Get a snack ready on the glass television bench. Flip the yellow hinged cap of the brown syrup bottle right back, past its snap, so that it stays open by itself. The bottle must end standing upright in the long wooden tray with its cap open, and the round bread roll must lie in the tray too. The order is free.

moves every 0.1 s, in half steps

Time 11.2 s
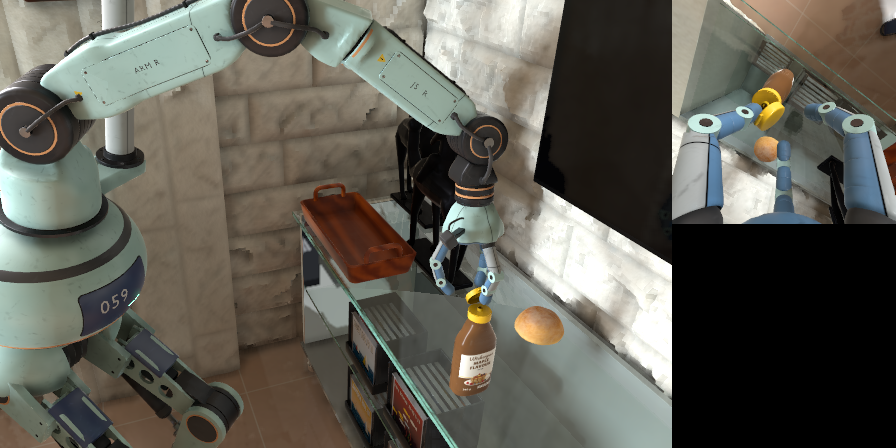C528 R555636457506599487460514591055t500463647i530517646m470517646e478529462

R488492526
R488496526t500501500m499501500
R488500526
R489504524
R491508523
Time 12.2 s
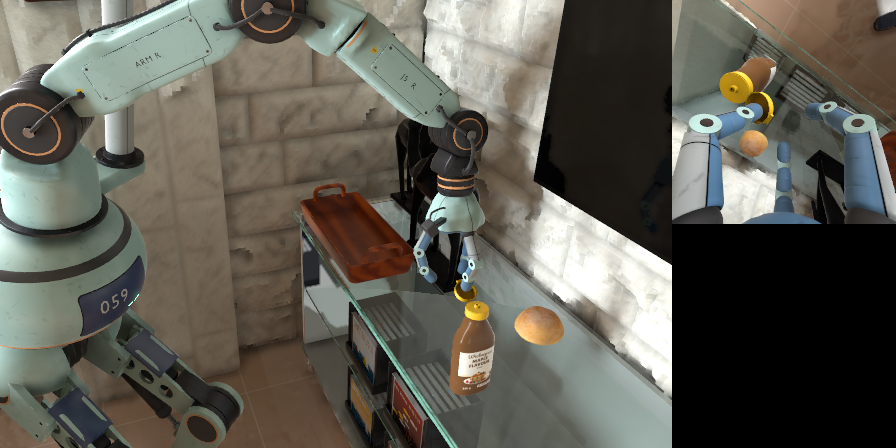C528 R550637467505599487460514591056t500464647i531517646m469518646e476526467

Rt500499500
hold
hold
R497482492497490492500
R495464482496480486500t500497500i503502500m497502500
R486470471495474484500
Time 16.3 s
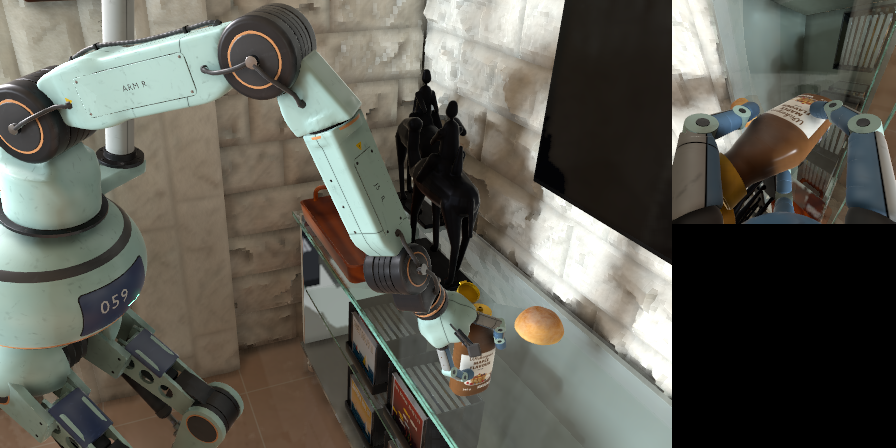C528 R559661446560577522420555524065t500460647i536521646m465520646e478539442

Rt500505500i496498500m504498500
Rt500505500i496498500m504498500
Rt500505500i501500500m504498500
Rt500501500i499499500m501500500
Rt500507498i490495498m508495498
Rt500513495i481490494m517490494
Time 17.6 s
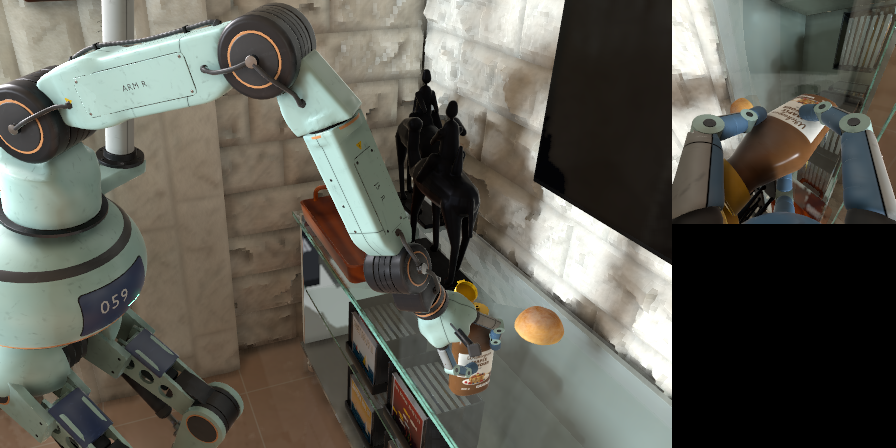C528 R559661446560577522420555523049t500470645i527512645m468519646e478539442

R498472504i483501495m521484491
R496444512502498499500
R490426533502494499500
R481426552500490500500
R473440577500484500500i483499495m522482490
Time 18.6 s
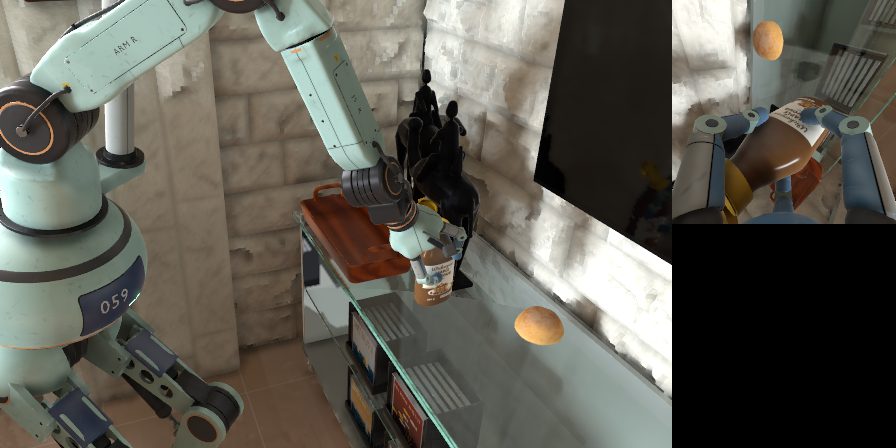C528 R546637481553577536417556504049t500472645i524516645m465519647e470515456

R464474596501480502500t499510497i486499496m525484490
R462474597500478500500
R464476599500478500500
R464480599501478502500
R464486599501478502500t499509497i487500496
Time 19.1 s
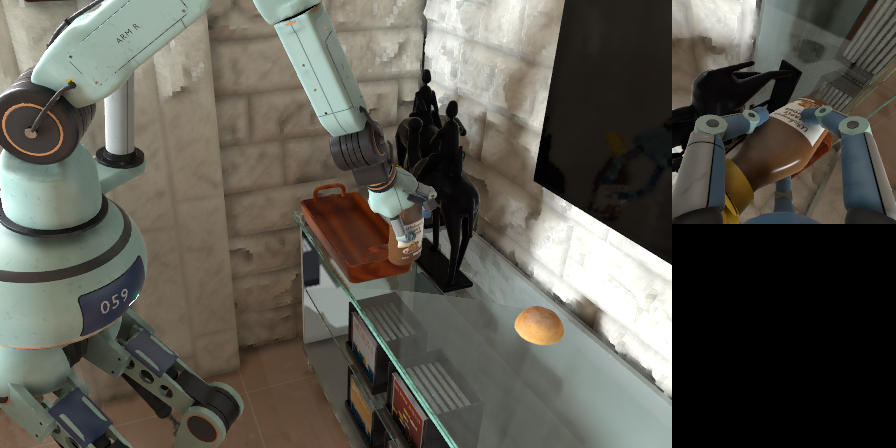C528 R536631508545577545418555487049t500472645i524517645m465519647e466509467

R462488597503480501500
R462490600503480501500
R464494599500480500500
R464500599500478500500
R462504597503478501500
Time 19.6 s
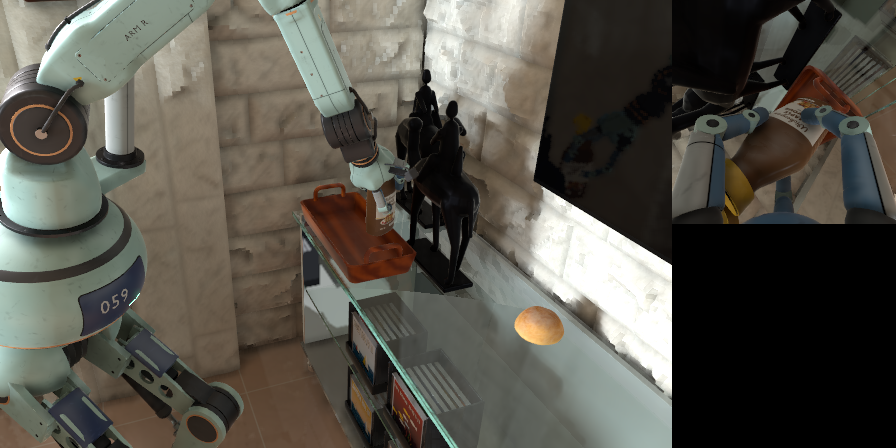C528 R526630536535577553422555471049t500472645i524517645m465519647e464508479

R462508597503480501500t499508497i487501496m525484489
R464510599500480500500
R464514596500480500500
R462518597500478500500
R464520596501480502500
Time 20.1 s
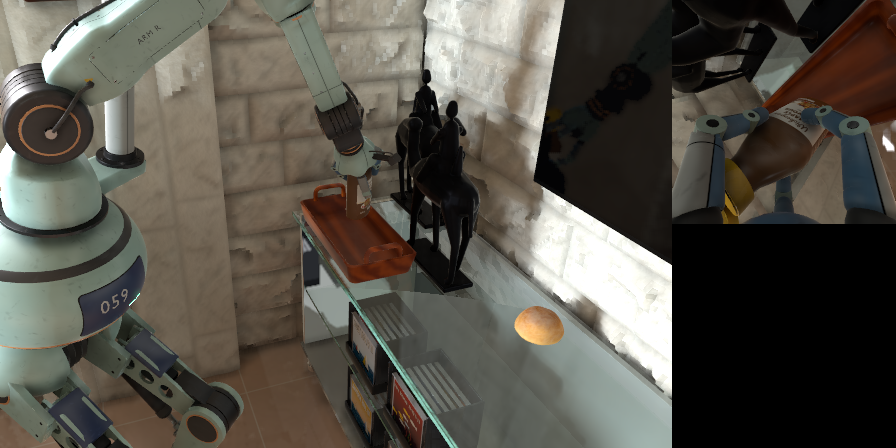C528 R516634563524578558429555457049t500472645i524517645m465519647e464514493

R464520596503480501500
R465520594502480499500
R469518586500482500500
R475514568500486500500
R483510544502490499500
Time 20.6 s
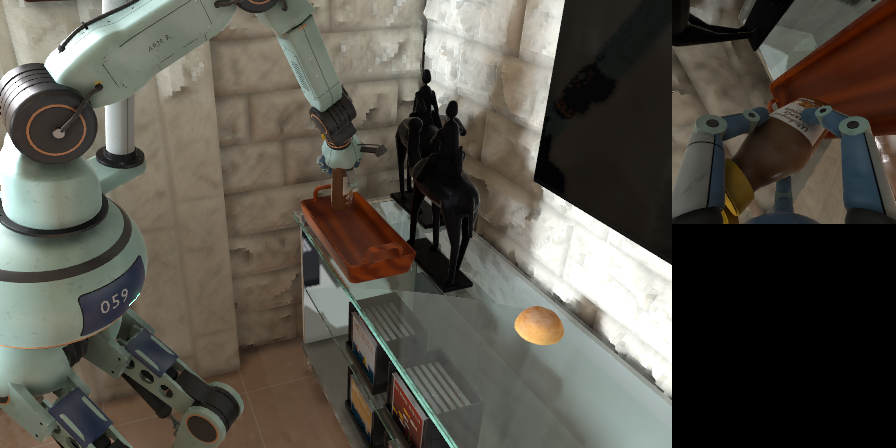C528 R507640586515577562436555446049t500472645i524517645m465519647e464522507

R492504521
hold
hold
hold
R499498498
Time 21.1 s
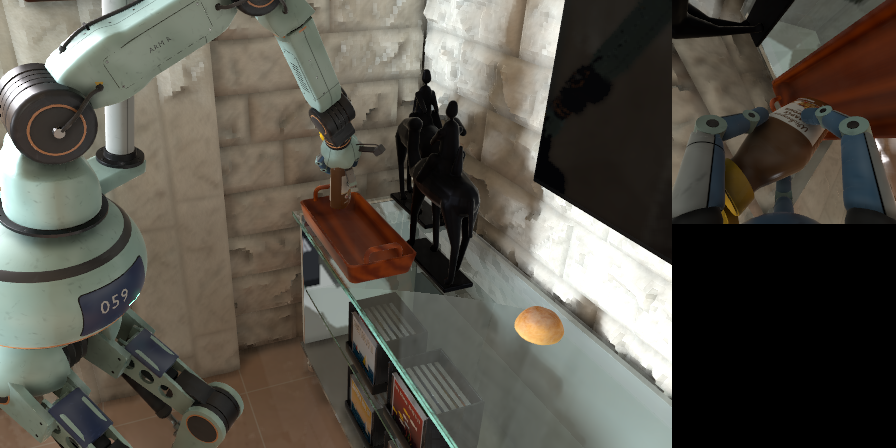C528 R506640588514577562437556445049t500472645i524517645m465519647e463524509

R499502498
R499518498
R499536498
R500550500t499508497m526484489
R500554500501500502500
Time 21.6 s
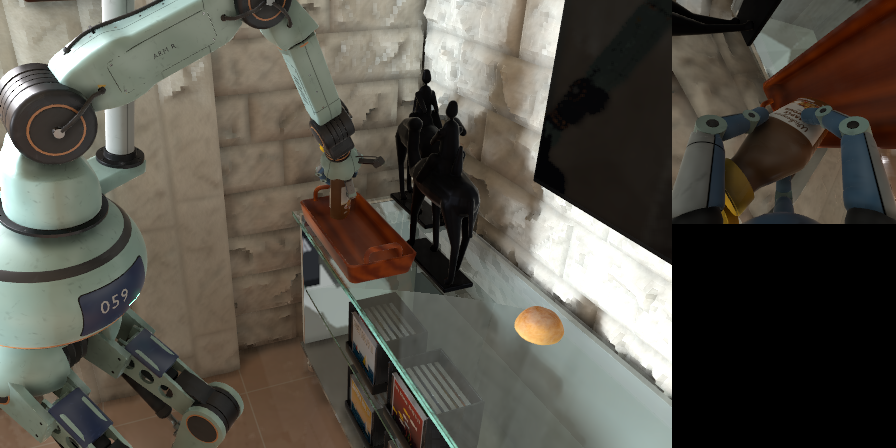C528 R506649588514577562437555446049t500472645i524517645m465519647e465529510

R499554498
R499546498
R499532498
R499522498
R502510499
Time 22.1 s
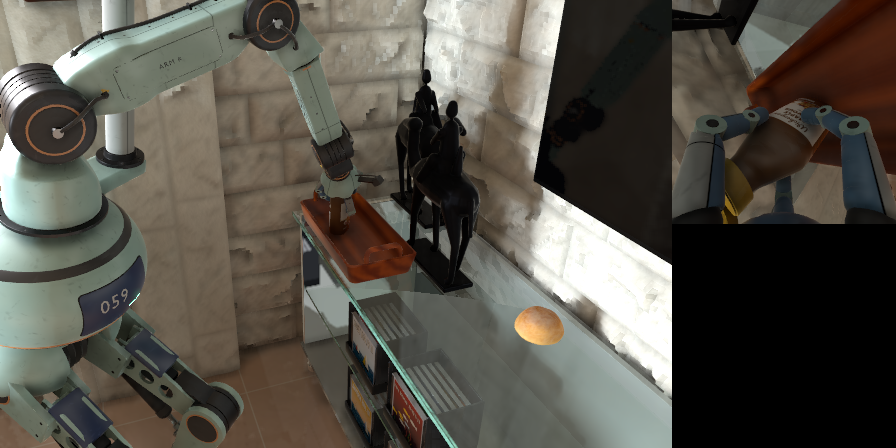C528 R506659588513577563437555446049t500471645i524517645m465519647e468538513

hold
hold
R500498500
hold
Rt499508497m527486488
hold
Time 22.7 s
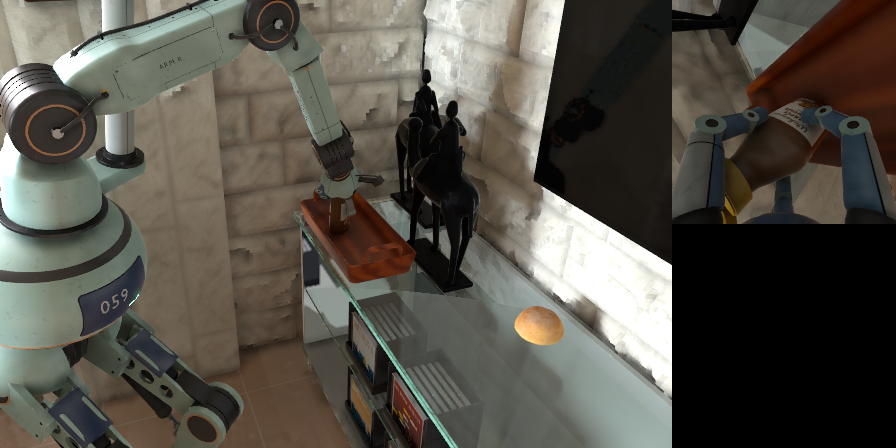C528 R507659588513577563437555446049t500471645i524517645m465519646e468538513

hold
hold
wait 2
Rt499508497i489498496m525486490
R500500500t500504499i494500499m513493497
Rt500499500i500501500m500500501
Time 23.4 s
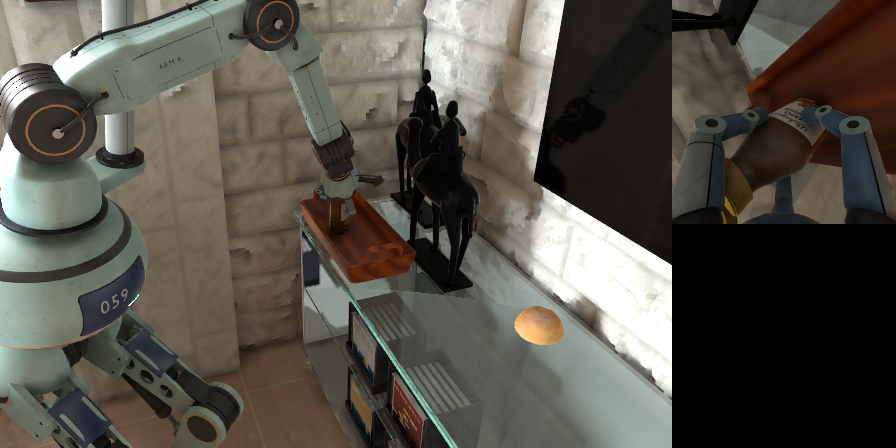C528 R506659588513577563437555446050t500471645i525516645m465519646e468538513

Rt500498500i502502500m498501500
Rt500496500i504503500m497502500
Rt500485500i514507500m491506499
Rt500480501i517508501m487509499
Rt500484501i514506501m486509499
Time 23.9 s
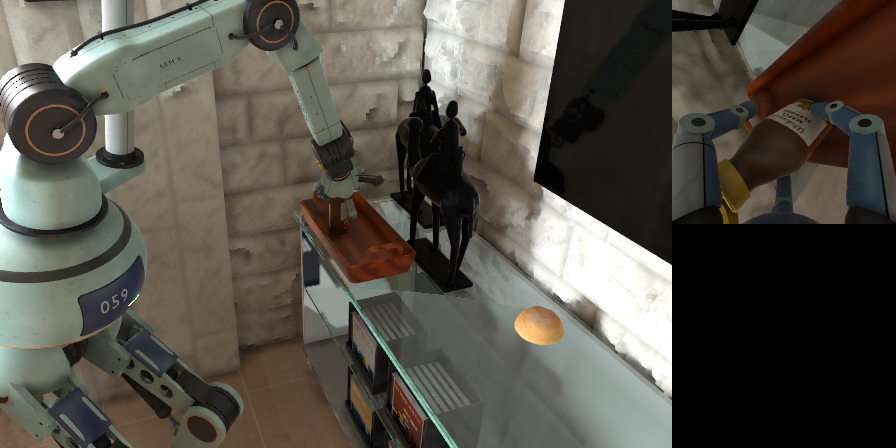C528 R507659588513577563437555446073t500458646i535522646m456525646e468538513

Rt500492501m495503500
Rm504498500
Rm507496501
hold
hold
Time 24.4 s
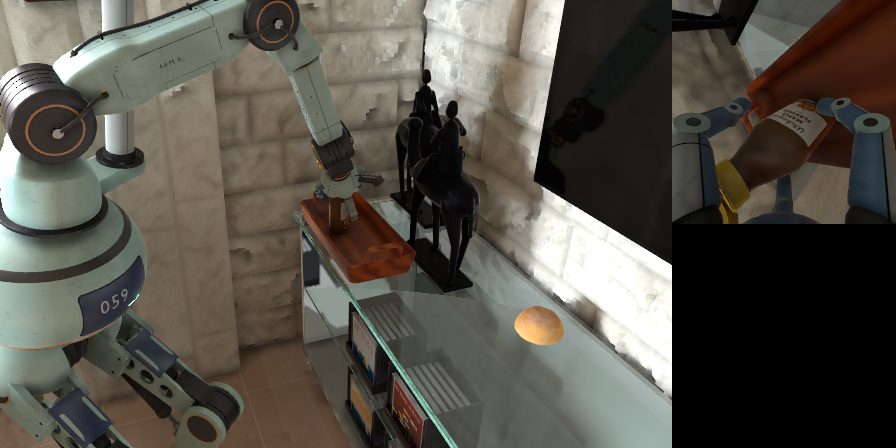C528 R507659588513577563437555446085t500450647i543525646m455526647e468538513

R498498497
R495484482498502501500
R492468462495504503500
R491456444493506504500
R492452432493510504500t500498500i503501500m499501500
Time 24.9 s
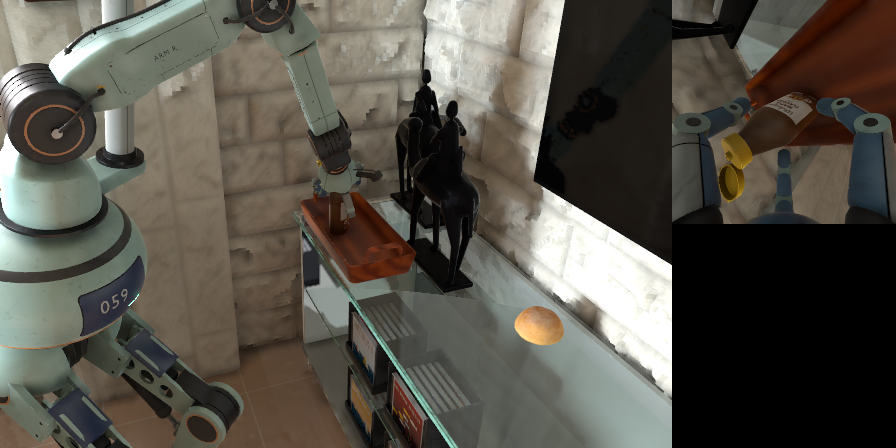C528 R505652578514579559434552447084t500450647i543525646m456525647e467530508

R499460417489514505500
R505472407484518505500t500496500i504502500m497502500
R511482403483522506500
R516488399483524506500t500496500i504502500m496502500
R518492398483526506500t500497500
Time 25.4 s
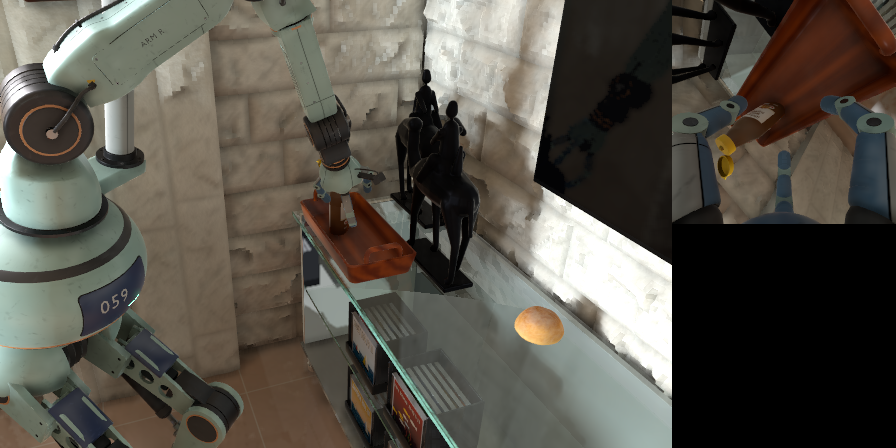C528 R508645553520587545422542454094t500445647i547527647m453527647e465517496

R518492398483526504500t500496500i504502500m496502500
R524494400484528501500
R530498402484528501500t500496500i504502500m496502500
R541500405485528498500
R550504411485528498500i502501500
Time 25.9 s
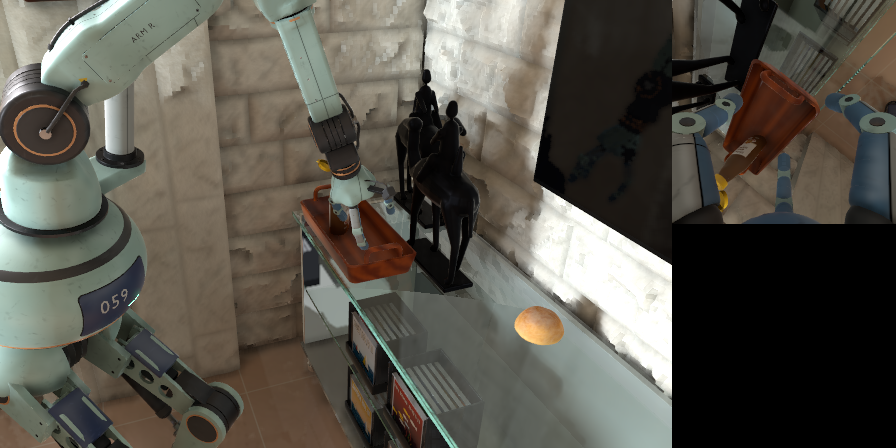C528 R517644526529592527412537471104t500440647i552530647m449530647e465511486

R558506416485530495500
R565508420487530491500t500497500i503502500m497502500
R572510428489526490500
R577512434491526489500
R582514438491526487500
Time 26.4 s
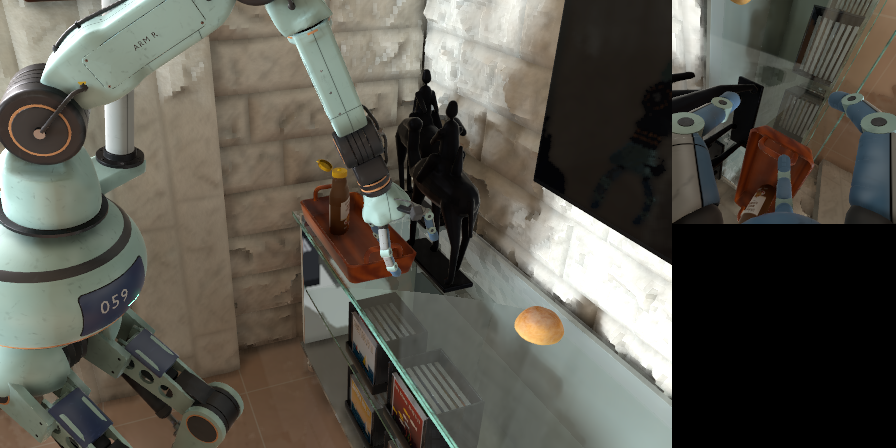C528 R536647505540591509409541491110t500437647i555531647m446532647e469516480

R584514442491524487500t500497500i502501500m498501500
R586516445493522485500
R587518447492522484500
R589518450492522484500
R590518455494520483500
